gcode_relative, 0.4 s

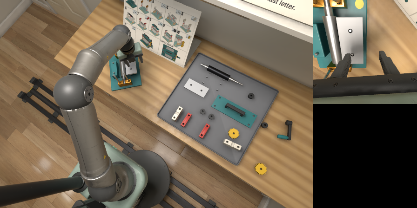R 552 255 102, 0 0 -100, 73 -69 0, 60. Base. Camera 266 -207 958, 17 27 -95, 54 -83 -14

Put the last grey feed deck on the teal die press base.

G91 G1 X21.4 Y-104.2 Z-2.3 A0.1 B-0.2 C13.7 S60.1
